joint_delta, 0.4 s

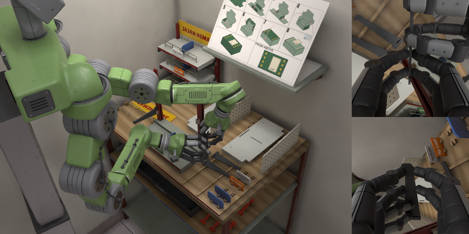R joints -42 -36 45 84 83 92 52, 480 -149 1016, 79 -52 -33, -31 13 -94, 8, tips 19 -12 144, 18 11 144, -18 15 145, -18 -15 145. L joints -36 56 9 26 118 145 122, 521 -96 1021, -24 26 -94, -78 52 34, 0, tips 19 7 147, 18 -9 147, -18 -9 147, -18 7 146. Torso joints 830. Base. Camera -83 -1019 2062, 35 68 -64, 86 -50 -6

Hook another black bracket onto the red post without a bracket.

R499499500501500501501505t500496500i500503500m500503500r500497500 L500501499499501500500500t500473483i500536475m500536476r500466477 B500500500
